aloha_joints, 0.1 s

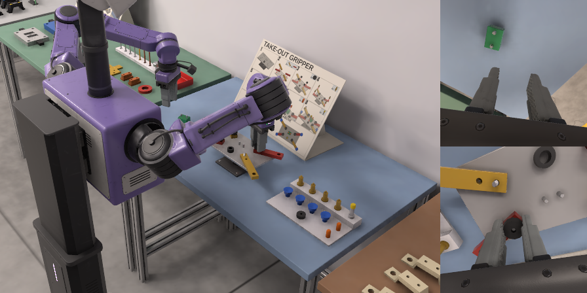R joints 123 30 48 99 -42 -76 84, 511 -144 946, 0 0 -100, 18 98 0, 25. L joints 126 59 53 118 76 92 -41, 444 242 970, 1 0 -100, -91 -42 0, 40. Torso joints 746. Base. Camera -562 -1171 1938, 55 62 -56, 75 -66 1
[2.197, 1.029, 0.921, 2.063, 1.322, 1.603, -0.712, 0.43, 2.145, 0.515, 0.831, 1.723, -0.726, -1.323, 1.458, 0.27, 0.746, 0.000, 0.000, 0.000]

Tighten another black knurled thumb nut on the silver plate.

[2.198, 1.029, 0.922, 2.063, 1.323, 1.604, -0.714, 0.43, 2.220, 0.447, 0.727, 1.721, -0.649, -1.236, 1.930, 0.00, 0.746, 0.000, 0.000, 0.000]
